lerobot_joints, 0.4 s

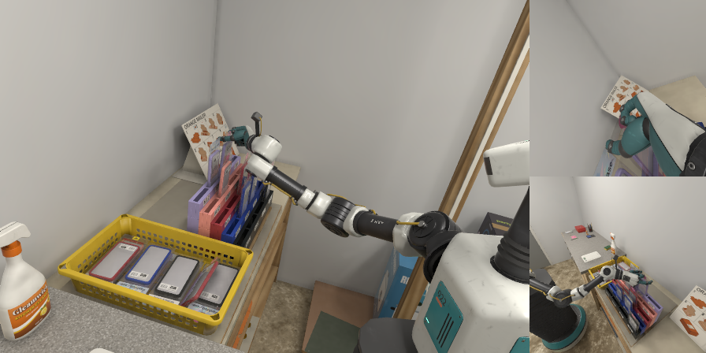R joints 37 55 68 -7 -47 126, 545 -761 1188, 91 -30 -29, -29 -95 8, 44, tips 13 15 125, 21 42 63, 3 104 126, -10 38 59, -21 38 54. Torso joints 341. Base. Camera 459 441 1650, -6 -89 -45, -99 0 13
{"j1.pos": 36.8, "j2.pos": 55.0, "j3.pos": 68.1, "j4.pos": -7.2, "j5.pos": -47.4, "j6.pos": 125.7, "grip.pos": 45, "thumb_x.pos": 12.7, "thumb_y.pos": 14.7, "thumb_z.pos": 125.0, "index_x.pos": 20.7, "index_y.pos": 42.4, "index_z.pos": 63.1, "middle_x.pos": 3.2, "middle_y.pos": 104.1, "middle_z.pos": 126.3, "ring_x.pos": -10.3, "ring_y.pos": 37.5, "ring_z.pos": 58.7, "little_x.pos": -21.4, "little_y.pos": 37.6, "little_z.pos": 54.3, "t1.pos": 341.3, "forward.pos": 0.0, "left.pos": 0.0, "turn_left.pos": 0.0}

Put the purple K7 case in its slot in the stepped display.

{"j1.pos": 37.0, "j2.pos": 54.2, "j3.pos": 66.6, "j4.pos": -8.5, "j5.pos": -46.1, "j6.pos": 126.3, "grip.pos": 30, "thumb_x.pos": 12.6, "thumb_y.pos": 21.0, "thumb_z.pos": 124.8, "index_x.pos": 20.7, "index_y.pos": 43.0, "index_z.pos": 63.0, "middle_x.pos": 3.9, "middle_y.pos": 97.7, "middle_z.pos": 128.0, "ring_x.pos": -10.2, "ring_y.pos": 37.8, "ring_z.pos": 59.1, "little_x.pos": -20.6, "little_y.pos": 37.4, "little_z.pos": 54.4, "t1.pos": 341.3, "forward.pos": 0.0, "left.pos": 0.0, "turn_left.pos": 0.0}
